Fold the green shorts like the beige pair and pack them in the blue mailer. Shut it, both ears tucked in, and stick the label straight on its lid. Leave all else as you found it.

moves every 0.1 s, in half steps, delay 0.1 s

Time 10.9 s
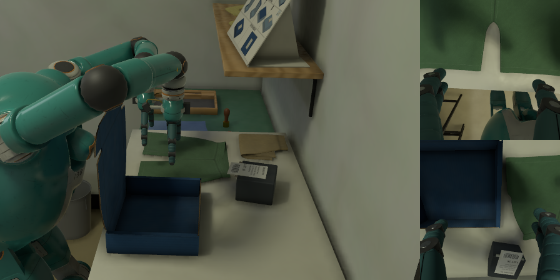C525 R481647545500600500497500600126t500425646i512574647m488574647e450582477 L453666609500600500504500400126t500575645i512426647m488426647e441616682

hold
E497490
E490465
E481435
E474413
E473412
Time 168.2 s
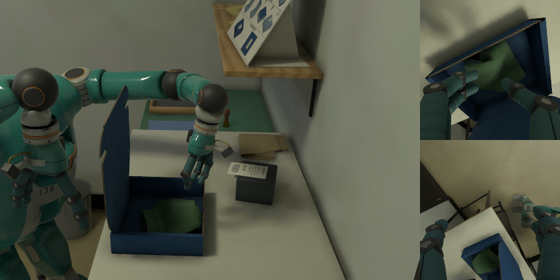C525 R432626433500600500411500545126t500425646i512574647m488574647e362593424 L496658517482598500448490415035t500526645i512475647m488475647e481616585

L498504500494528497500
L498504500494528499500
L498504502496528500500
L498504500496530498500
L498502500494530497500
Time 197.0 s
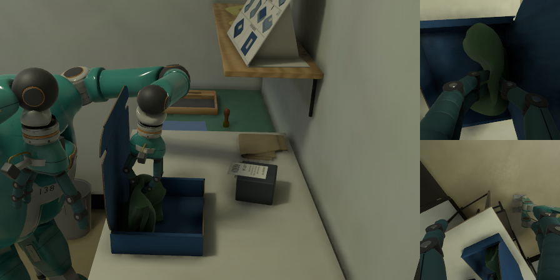C525 R432626432500600500411500545126t500425646i512574647m488574647e362592424 L464659509487599499402487513003t500515646i512495648m488495647e479613582

L504528498500500504500
L504524500
L508518501502500502500
L518512504
L528510505
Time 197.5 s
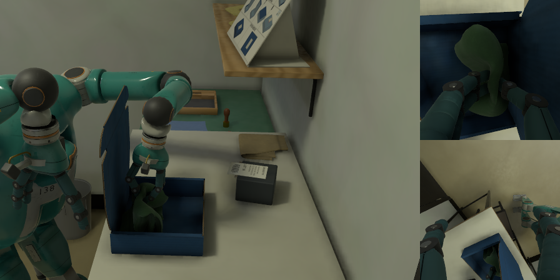C525 R432626433500600500411500545126t500425646i512574647m488574647e362592424 L466665509484599500402484513003t500515646i512495648m488495647e480617583

L532508505
L532508505
L530508505
L528508505
L524508504
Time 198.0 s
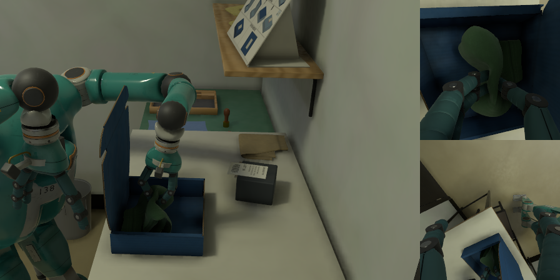C525 R432626433500600500411500545126t500425646i512574647m488574647e362592424 L474667510484599500402484513003t500515646i512495648m488495647e481618584

L522508504
L522508504500500502500
L522508504
L518508504
L518508504
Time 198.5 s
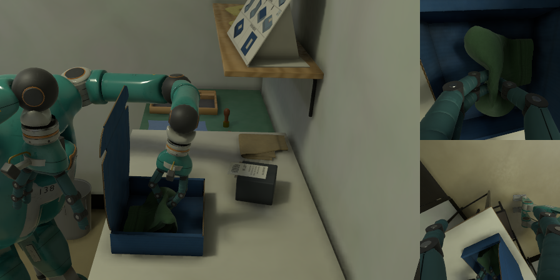C525 R432626432500600500411500545126t500425646i512574647m488574647e362592424 L480670512483599500402483513003t500515646i512495648m488495647e481620585

L518508504
L516508504500500502500
hold
L502500500
hold
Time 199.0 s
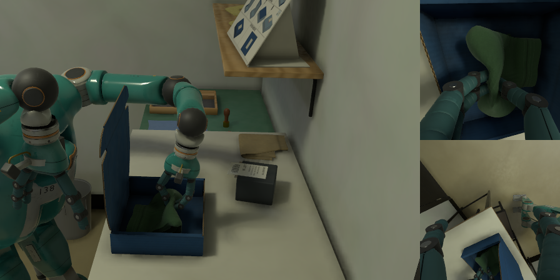C525 R432626433500600500411500545126t500425646i512574647m488574647e362592424 L484672512482598500403482513003t500515646i512495648m488495647e481621585

hold
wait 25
L506502501
L512506501500498502500
L514508503500498504500
L514508503500498504500
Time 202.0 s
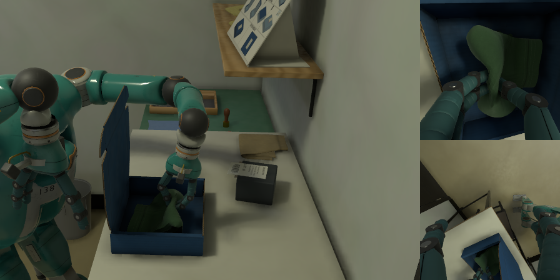C525 R432626432500600500411500545126t500425646i512574647m488574647e362592424 L485672513481598500403481512003t500515646i512495648m488495647e481622585

L516510504499496506500
L516512504499498506500
L514512503499498506500
L512512503499498506500
L510512503499498506500
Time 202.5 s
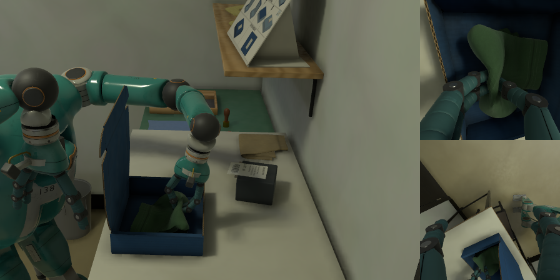C525 R432626432500600500411500545126t500425646i512574647m488574647e362592424 L489675514476597499403476510003t500515646i512495648m488495647e481624585

L510510503500498504500
L506506503
hold
hold
hold
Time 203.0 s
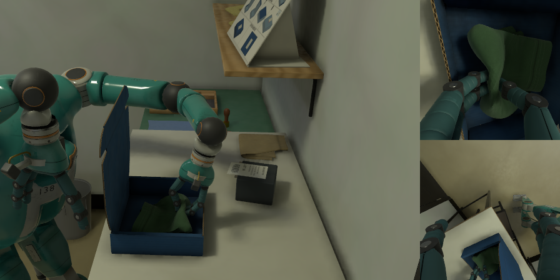C525 R432626432500600500411500545126t500425646i512574647m488574647e362592424 L491677514473596498404474509003t500515646i512495648m488495647e481625585

Lt500489494
L500500500500500502500t500516501
Lt500521502
Lt500522501
Lt500521499
Lt500519498
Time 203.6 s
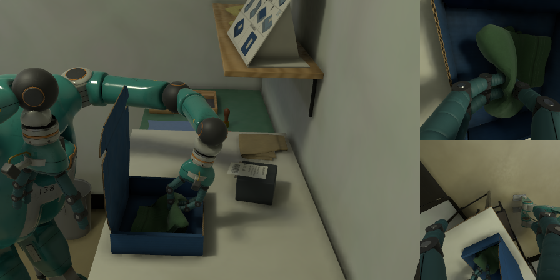C525 R432626432500600500411500545126t500425646i512574647m488574647e362592424 L491677514472596498404473509010t500542648i512516637m488515636e481626585

Lt500513498
hold
hold
hold
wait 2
L506490501502500500500
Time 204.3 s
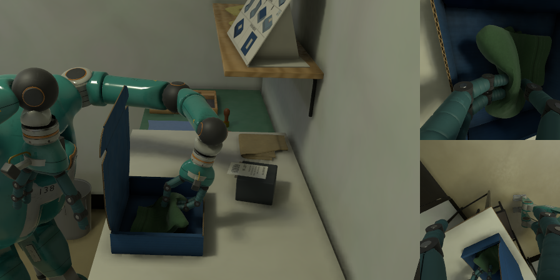C525 R432626432500600500411500545126t500425646i512574647m488574647e362592424 L491677514473596498404473509021t500555646i512517636m488516636e481626585

L512480499
L516476500
L516476502
L520474502500502498500
L522472502500502496500
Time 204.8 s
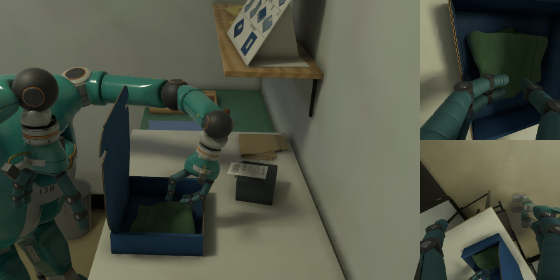C525 R432626433500600500411500545126t500425646i512574647m488574647e362592424 L495671514473596499404473510021t500555646i512518635m488516636e480622582

L518470504501500494500
L512466503501500494500
L506464505501500494500
L502462504501500494500
L499460506501500494500
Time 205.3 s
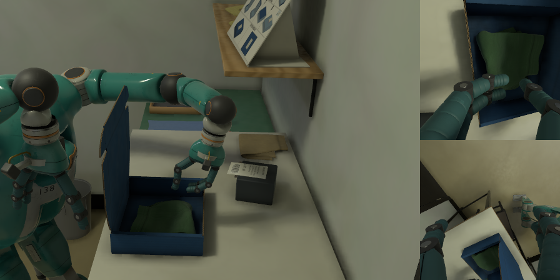C525 R432626433500600500411500545126t500425646i512574647m488574647e362592424 L498661515478598500403478510021t500555646i512518635m488516636e480616582

L497462506501500494500
L495464506501500494500
L495466506501500494500
L495466506500500496500
L495468506500500496500
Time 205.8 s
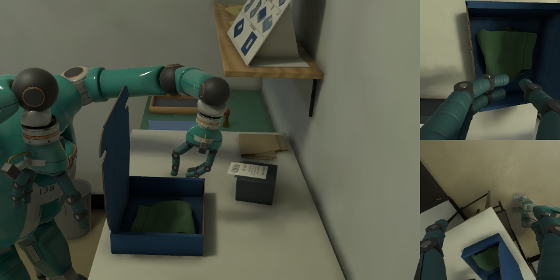C525 R432626432500600500411500545126t500425646i512574647m488574647e362592424 L497651517484599500402484510021t500555646i512518635m488516636e479610584

L495470506500500496500e497478506
L493472505500500496500e495470510
L496484504
hold
L500502500500500500500
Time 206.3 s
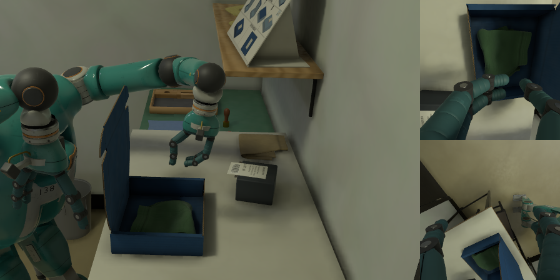C525 R432626433500600500411500545126t500425646i512574647m488574647e362592424 L496646518486599500401486509021t500555646i512518635m488516636e479605585

hold
hold
L502510500500498502500t500477500i500483507m500483507
L506518501500496504500t500484499i500445511m500452511
L508524501502496504500t500488499m500454510
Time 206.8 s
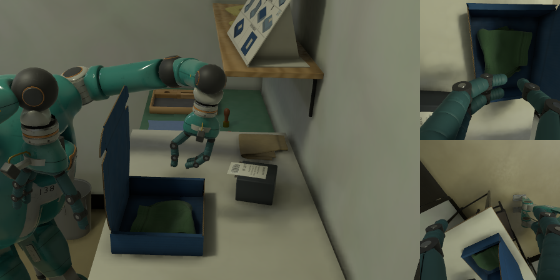C525 R432626433500600500411500545126t500425646i512574647m488574647e362592424 L497648518485599500401485508022t500541646i512502642m488501642e479607585

L508524501502496504500
L506524501499496506500m500480501
L506526501499496506500m500489500
L508528499500496504500
L508530499500496504500
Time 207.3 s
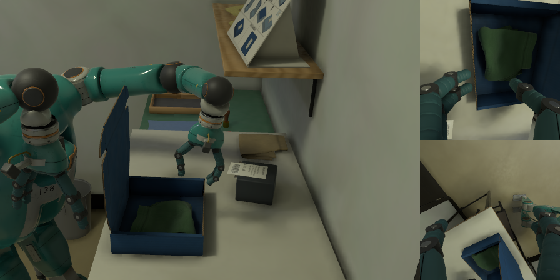C525 R432626433500600500411500545126t500425646i512574647m488574647e362592424 L499655518480598499402480504059t500539645i512463646m488463647e480611585

L504532500500498504500
L502534500502498504500
L502532500502498504500
L502532500500498504500
L500532500500498504500
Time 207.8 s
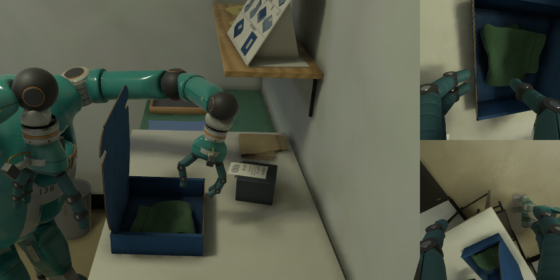C525 R432626432500600500411500545126t500425646i512574647m488574647e362592424 L499664518476597499403476502060t500539645i512463646m488462647e481616585

L500532500
L500530500500498502500
L500528500500498502500
L500526500
L500524500
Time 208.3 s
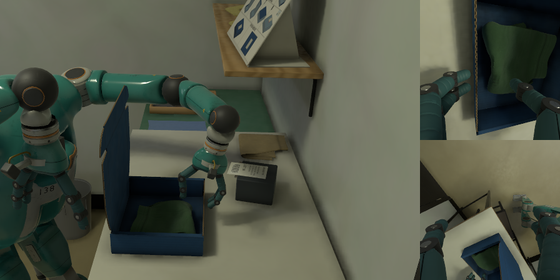C525 R432626433500600500411500545126t500425646i512574647m488574647e362592424 L499672518474597499403474500060t500539645i512463646m488462647e481621585

L496520500
L494518499
L496510502
hold
L500500500
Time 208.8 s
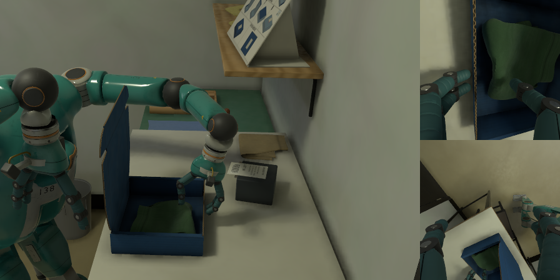C525 R432626433500600500411500545126t500425646i512574647m488574647e362592424 L498676518474597499403474501060t500539645i512463646m488462647e481623586

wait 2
L496500500
L492500499
L490500499
L490500499
L488500501
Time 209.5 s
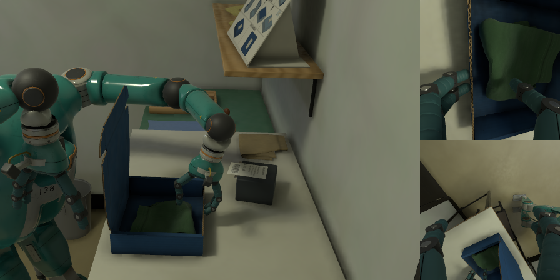C525 R432626433500600500411500545126t500425646i512574647m488574647e362592424 L496676518474597499403474500060t500539645i512462646m488462647e482623586

L486500501
L484500498
L484500498m500501500
L486500499
L488500499
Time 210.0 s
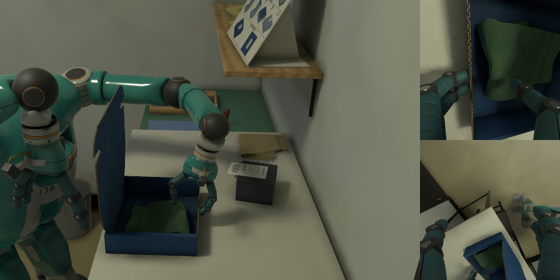C525 R432626432500600500411500545126t500425646i512574647m488574647e362592424 L493676518474597499403474500061t500539645i512462646m488461647e482623588

L490500499
L492500501
L494500501m500502499
hold
hold
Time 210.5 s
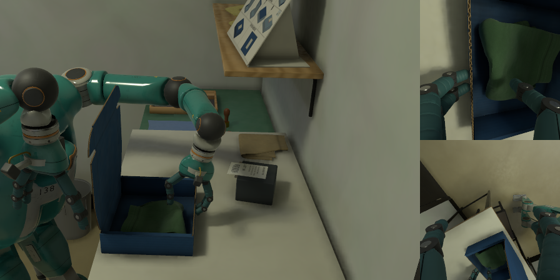C525 R432626433500600500411500545126t500425646i512574647m488574647e362592424 L491676518474597499403474501060t500539645i512462646m488462646e482623589

Lm500501500
L502498500
L506490499
L510480499
L510474501m500499500
L508474501
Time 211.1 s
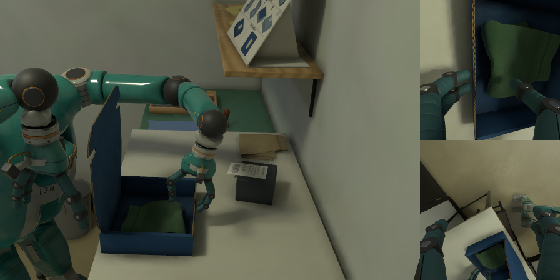C525 R432626432500600500411500545126t500425646i512574647m488574647e362592424 L493672518474597499403474501059t500539645i512462646m488463646e482621588

L502474500502496502500
L500474502502490502500
L498472504502484502500
L497472506504480504500
L497472506505478507500
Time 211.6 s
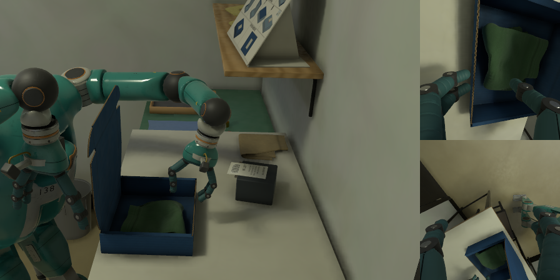C525 R432626433500600500411500545126t500425646i512574647m488574647e362592424 L492665519472596498405472489060t500539645i512462646m488462646e482618588

L497474506505474507500
L497476508505474507500
L497478508505474507500e499484510
L497480508503476506500
L497482508504476504500
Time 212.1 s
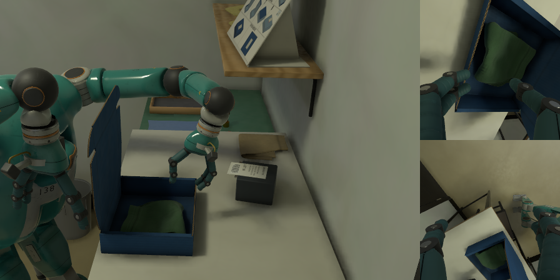C525 R432626433500600500411500545126t500425646i512574647m488574647e362592424 L492658521467594495412467465060t500539645i512462646m488462646e481614591

L497484508505476507500
L499482508505476507500
L499484508504478504500
L497482510504476504500
L497482510505476507500
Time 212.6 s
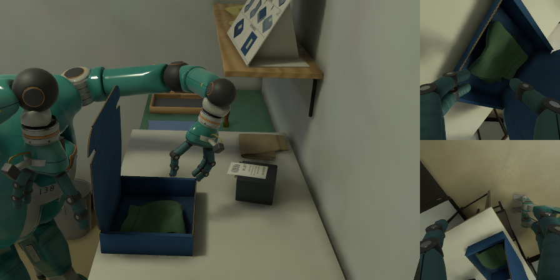C525 R432626432500600500411500545126t500425646i512574647m488574647e362592424 L491654523465593491423466447060t500539645i512462646m488462646e482613594

L497484510505476507500
L499486510505476507500
L499484510503474506500
L497484510503474506500
L497484512505474507500
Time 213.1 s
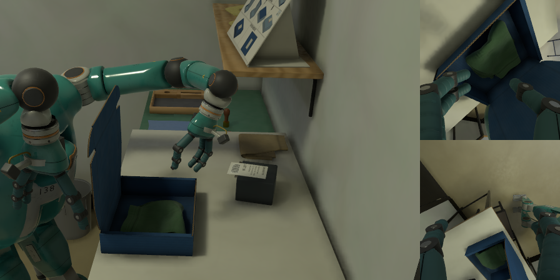C525 R432626433500600500411500545126t500425646i512574647m488574647e362592424 L490649526461591486442464427060t500539645i512462646m488462646e482610600

L497484512505474507500
L499484512505474507500
L499486514505474507500
L499486514505474507500
L497486514505472507500
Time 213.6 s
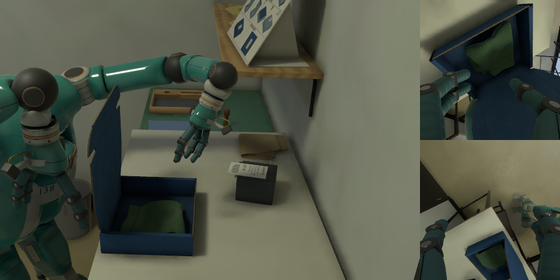C525 R432626433500600500411500545126t500425646i512574647m488574647e362592424 L490645529460590480465465413060t500539645i512462646m488462646e481608606

L497486514505472507500
L497486514505472507500e493484529
L499486514505472507500
L498486516505472507500
L496490516505472507500
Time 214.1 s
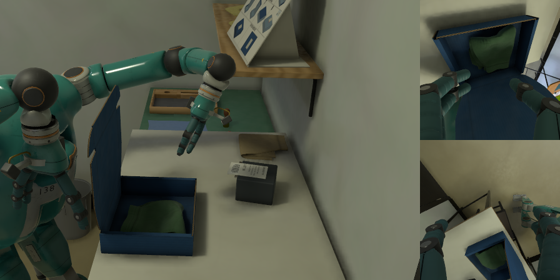C525 R432626432500600500411500545126t500425646i512574647m488574647e362592424 L489641533461588474492469405060t500539645i512462646m488462646e480605613

L496490516505470507500
L498488516505470507500
L496488516505470507500
L496490516505470507500
L498490518505470509500
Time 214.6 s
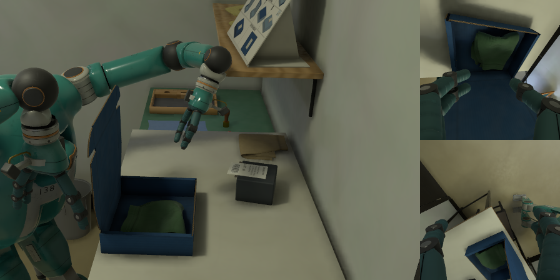C525 R432626432500600500411500545126t500425646i512574647m488574647e362592424 L488638537464588468519473406060t500539645i512462646m488462646e478603620

L498490518505470509500
L496490518507468507500
L496492518507468507500
L496492518505468509500
L496494520505468509500
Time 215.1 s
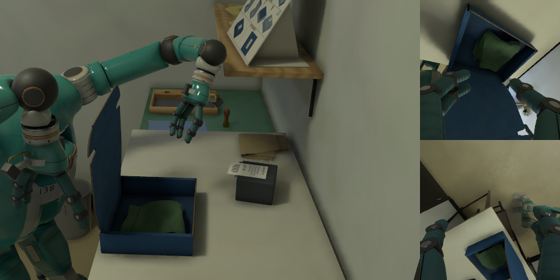C525 R432626432500600500411500545126t500425646i512574647m488574647e362592424 L487635542469587462551482416060t500539645i512462646m488462646e475601630

L498494520505468507500
L498494520507466507500
L496494520507466509500
L496496520507466509500e483488529
L498496520505466509500e479488528
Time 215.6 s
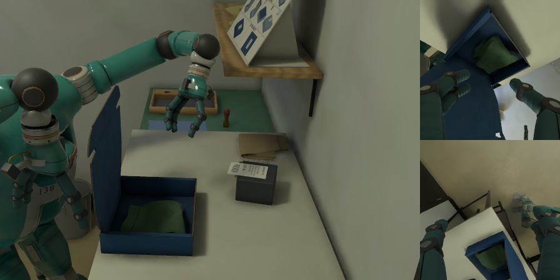C525 R432626432500600500411500545126t500425646i512574647m488574647e362592424 L486634547475587458577491437060t500539645i512462646m488462646e471599638

L498496522505466509500
L496502522507464509500
L496498520507466507500
L499498512504480504500
hold
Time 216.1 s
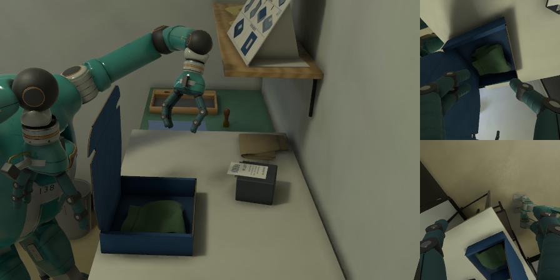C525 R432626433500600500411500545126t500425646i512574647m488574647e362592424 L485634552482588456592499462060t500539645i512462646m488462646e466597644

L500500500
hold
hold
L500500500 B500497504
B500491512
B500485521
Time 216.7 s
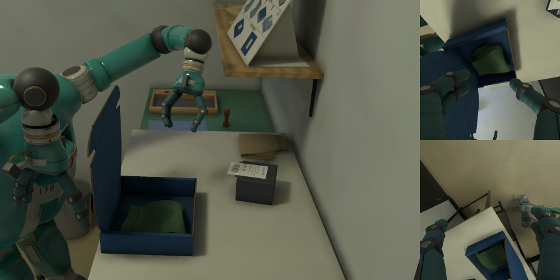C525 R433626433500600500410500543126t500425646i512574647m488574647e363592423 L485634553483588456593500463060t500539645i512462646m488462646e464597644

B500480528
B500475534
B500471539
B501468544
B501467547
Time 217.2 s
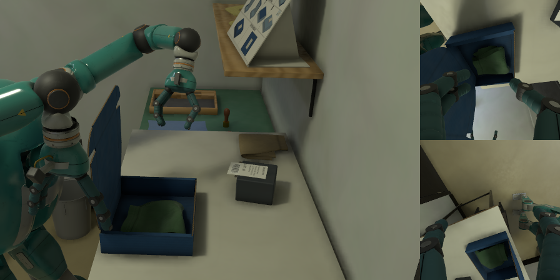C525 R443626430500600500405500532126t500425646i512574647m488574647e373592413 L480634556488588454597499474060t500539645i512462646m488462646e450597644

B501466548
B501466547
B501467545
B500469543
B500473538
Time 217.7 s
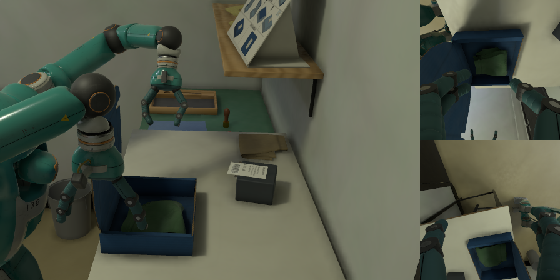C525 R459626428500600500401500513126t500425646i512574647m488574647e396592397 L471634559497588453600499494060t500539645i512462646m488462646e422597640

B500477532
B500482525
B500488517
B500494509
hold
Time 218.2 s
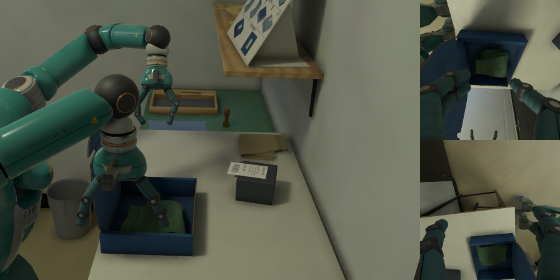C525 R466626428500600500400500505126t500425646i512574647m488574647e405592393 L467634560501588453600499502060t500539645i512462646m488462646e412597636

hold
hold
hold
hold
E491493
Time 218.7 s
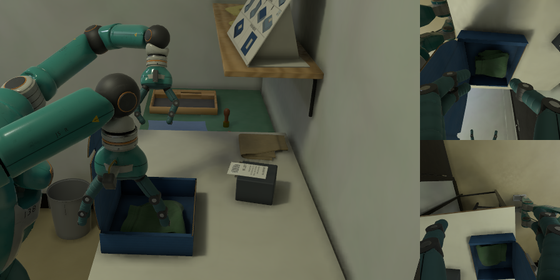C525 R466626429500600500400500505126t500425646i512574647m488574647e405592393 L467634560501588453600500502060t500539645i512462646m488462646e412597636

E467474
E436449
E411429
E403422
E416433
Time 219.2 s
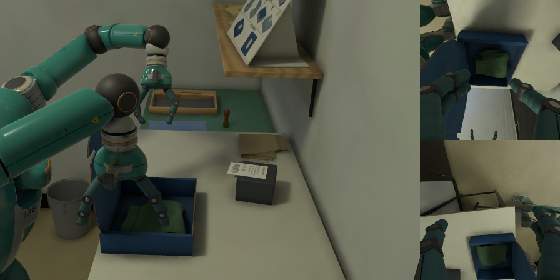C525 R466626429500600500400500505126t500425646i512574647m488574647e405592393 L467634560501588453600500502060t500539645i512462646m488462646e412597636

E446457
hold
hold
hold
hold
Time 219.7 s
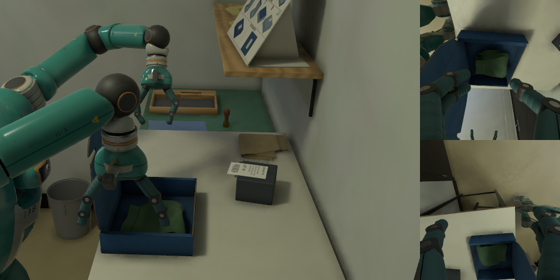C525 R466626429500600500400500505126t500425646i512574647m488574647e405592393 L467634560501588453600500502060t500539645i512462646m488462646e412597636

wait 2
R496500502500514500500t500504500i500496500m500496500 L498498504t500496500i500504500m500504500
R492500504502526500500t500512500i500488500m500488500 L496498510t500488500i500512500m500512500
R492500506502530500500 L496498512498500500500i500512500
R492500506502532500500t500510499i500490499m500490499 L496498510t500498500i500502500m500501500
R492500506502532502500t500507499i500490499m500490499 L496498510t500489497i500508498m500508498
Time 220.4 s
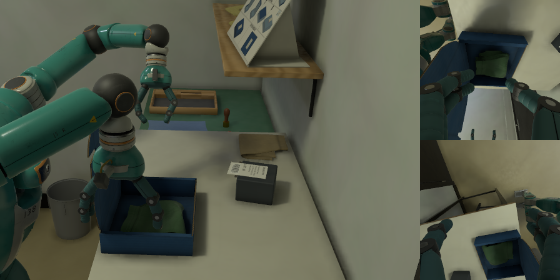C525 R465626430500600501403500523109t500436646i512562647m488562647e404592392 L466633562501588452600500502040t500529645i512472647m488472646e410597638

R492500506502530502500t500506500i500489500m500489500 L496498510t500498500i500501500m500501500
R490500506502530500500t500506500i500488500m500488500 L496498512498500500500t500488497i500510498m500509498
R490500506502530500500t500506500i500487500m500487500 L494498512t500501501i500501501m500501501
R492498506502530502500t500507500i500488500m500488500 L494498510t500495499i500504499m500504500
R492500506504530502500t500508500i500488500m500488500 L494498510500502500500t500504502i500498501m500499502
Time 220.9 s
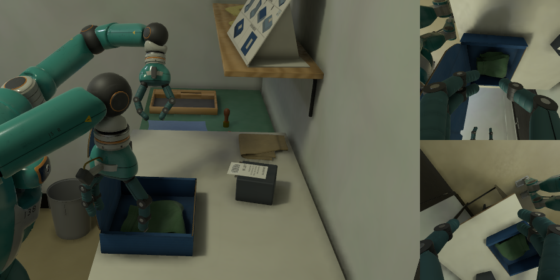C525 R462626432500600503414498551083t500446645i512546646m488546646e403592391 L465632565502587451600499502029t500522644i512477646m488476645e407598639

R492500506504530502500t500509500i500488500m500488500 L494498510498502500500m500499501
R490500504502530502500t500509500i500488500m500488500e490494498 L494498510
R490500506502530500500t500509500i500488500m500488500 L494498510
R492500508504530500500t500509500i500495500m500495500 L492496510
R492500506504530502500t500512500i500495500m500495500 L492496510498500500500
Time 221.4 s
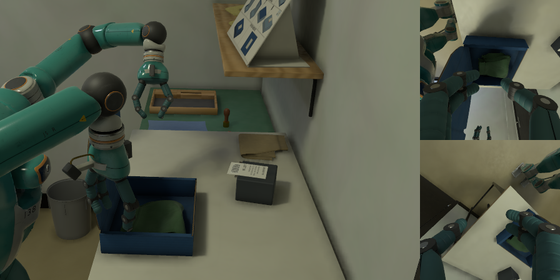C525 R460626433500600506432496574054t500458646i512529647m488529647e401591390 L463632568501587450600499501032t500525646i512476646m488476647e405598641

R492500506504530502500t500512500i500497500m500497500 L492496510
R492500508506530502500t500512500i500497500m500497500 L492498510498500500500
R490500508506530502500t500506499i500494499m500494499 L492498510
R490500506506530504500t500503500i500499500m500499500 L492496508498502500500
R492500506508530504500t500506498i500496499m500496499 L490496508
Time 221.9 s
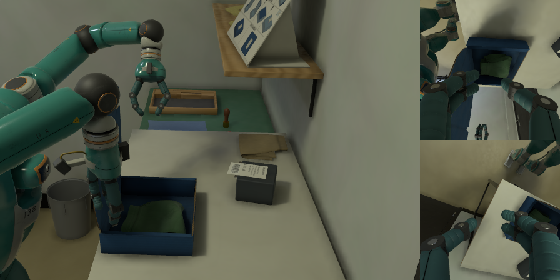C525 R457626435501599511457491590033t500473645i512523646m488523646e398592389 L461631570501586449600499501033t500525646i512476646m488476647e401599643

R492500506508530504500t500501500i500501500m500501500 L490498508498500500500
R490500506506530504500 L490498508
R490500508506528504500i500502501m500502501 L488496506498500502500
R492500508508528506500 L488496506498502502500
R492500508508530506500 L488498506498502500500
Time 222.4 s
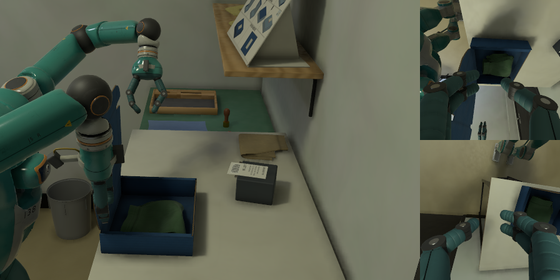C525 R455626438501598517484483597032t500475645i512524646m488524646e396593388 L457630572500585447600500501033t500525646i512476646m488476647e398599644

R492500508506530506500 L486498506498500500500
R490500508506528506500e488494498 L482496506498500500500
R490500508506528506500 L482496506498502500500
R492500508506528508500 L482496506496502500500
R492502508506528510500 L484496506
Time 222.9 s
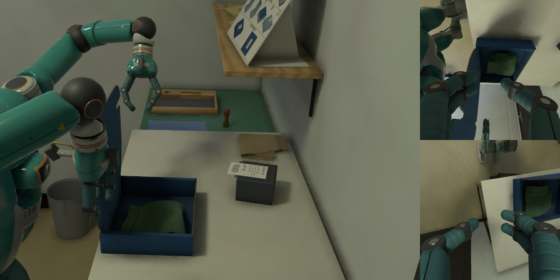C525 R452626440501597523513477596033t500474645i512525647m488525647e393593387 L453629574500584445600500499033t500525646i512476646m488476647e393599646

R492500508504528508500 L484496506498500500500
R492500508504528508500 L482498504498500500500
R492500508506528510500 L482498504498500500500
R494500508506528510500 L484498504
R494502508506528510500 L486498502
